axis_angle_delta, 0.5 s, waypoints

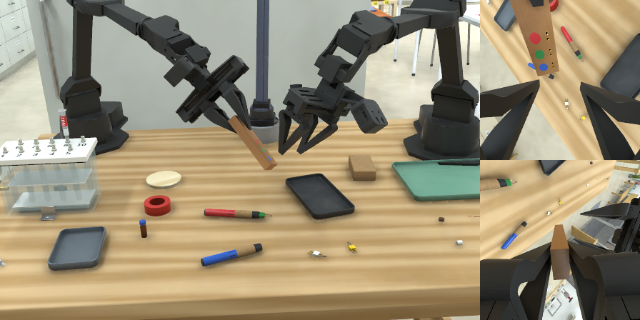R 453 8 200, 46 64 -62, -9 73 68, 15. L 486 101 177, 2 -44 -90, -77 56 -30, 52. Camera 1312 124 530, -90 -13 -41, -13 99 -3

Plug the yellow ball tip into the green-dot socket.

right position: 0.0 0.0 0.0; rotation: -0.06 0.31 -0.95 0.1; gripper: 0.6
left position: 0.1 6.0 -6.8; rotation: 0.72 -0.46 -0.51 33.8
